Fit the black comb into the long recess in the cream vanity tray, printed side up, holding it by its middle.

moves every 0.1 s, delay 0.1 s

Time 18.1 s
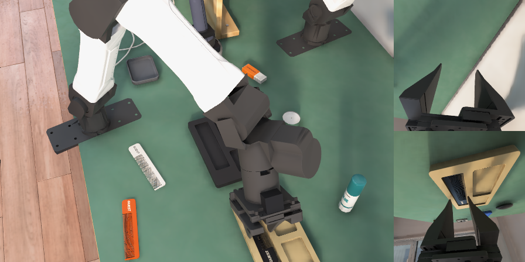C551 R526677338517583448597496525036 L614655402499600500587501548075

R500455507
R499451513
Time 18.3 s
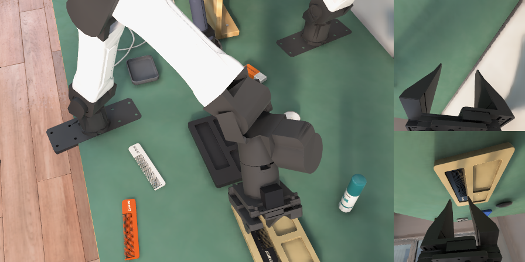C551 R526673338517584448597496525036 L614655402499600500587501548075

R497455518
R496462519
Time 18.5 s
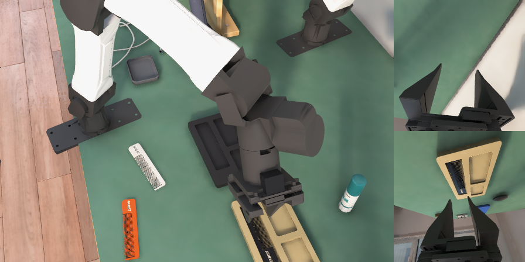C551 R525665341517584448597495525036 L614655402499600500587501548075

R495469517
R495475514
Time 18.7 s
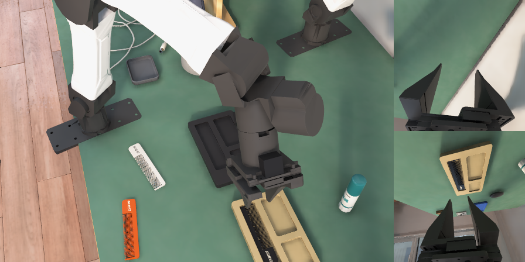C551 R524660344518584448597495525036 L614655402499600500587501548075

R496480510
hold
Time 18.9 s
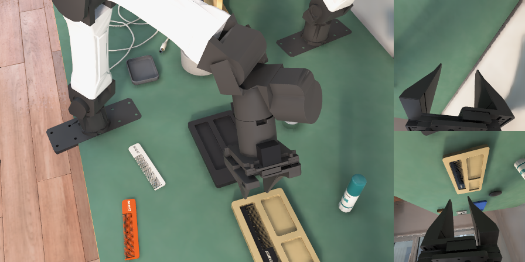C551 R523657346517584448597496525036 L614655402499600500587501548075

hold
hold
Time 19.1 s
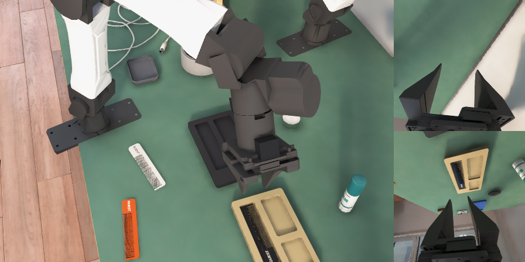C551 R523656347517584448597496525036 L614655402499600500587501548075

hold
hold
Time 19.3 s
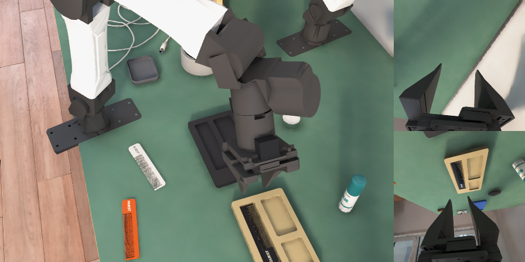C551 R523656347517584448597496525036 L614655402499600500587501548075

hold
hold
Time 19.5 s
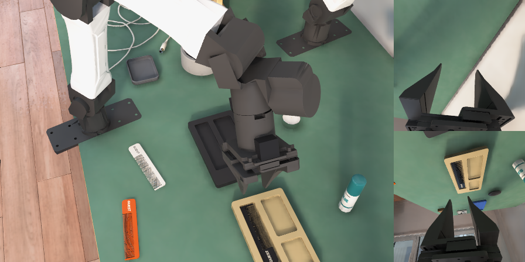C551 R523656347517584448597496525036 L614655402499600500587501548075

hold
hold
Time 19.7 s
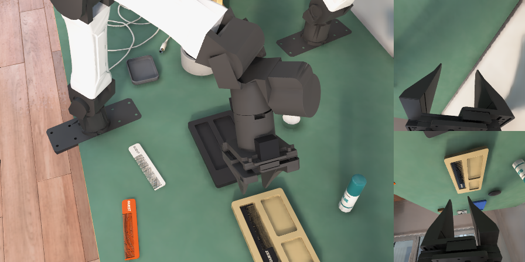C551 R523656347517584448597496525036 L614655402499600500587501548075

done
